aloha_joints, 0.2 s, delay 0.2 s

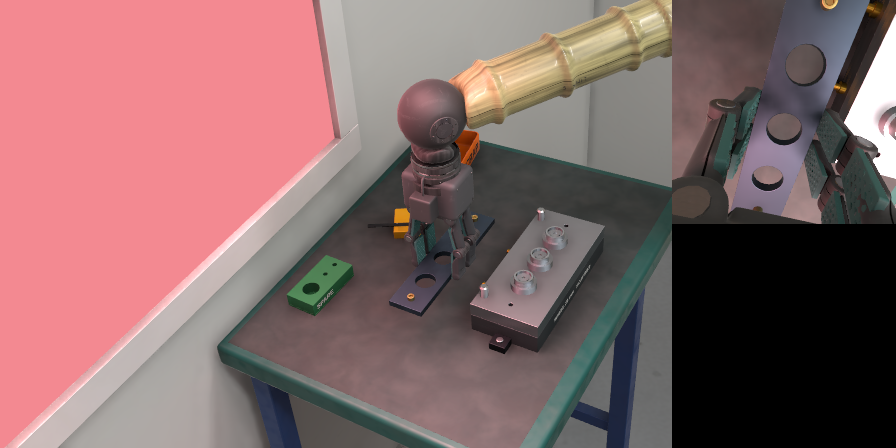R joints 116 13 71 81 117 83 -40, 792 98 890, 0 0 -100, -98 -20 0, 50. Torso joints 402. Camera 119 808 1746, 61 -48 -62, -69 -71 -13
[2.024, 0.235, 1.246, 1.419, 2.037, 1.447, -0.691, 0.44, 0.402]

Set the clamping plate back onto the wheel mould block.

[2.104, 0.411, 1.249, 1.670, 2.049, 1.449, -0.625, 0.36, 0.402]
